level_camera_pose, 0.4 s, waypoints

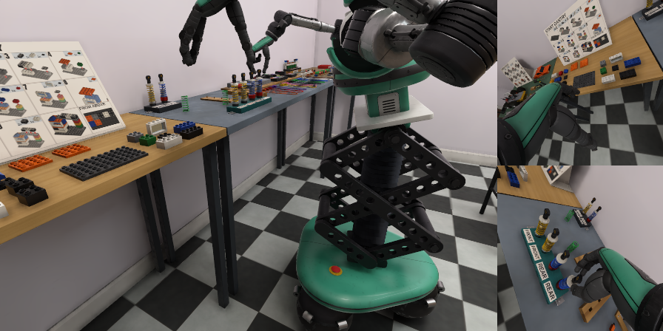R 43 106 1229, 1 100 1, -100 1 -8, 25, tips 15 27 124, 23 66 125, 6 67 126, -10 40 63, -22 39 58. L -55 21 562, 1 100 1, 99 -1 -11, 96, tips 15 12 123, 21 -106 124, 4 -106 125, -13 -107 122, -28 -104 102. Base. Camera 1042, -1 41 91, 100 3 0
R511526557501600501400501492025t500500500i500500500m500500500r500500500l500500500 L486505391501600501599499489096t500500500i500500500m500500500r500500500l500500500 B500500500

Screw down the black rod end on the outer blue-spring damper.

R511526557501600500443501418025t500499500m500501500r500500503l500500501
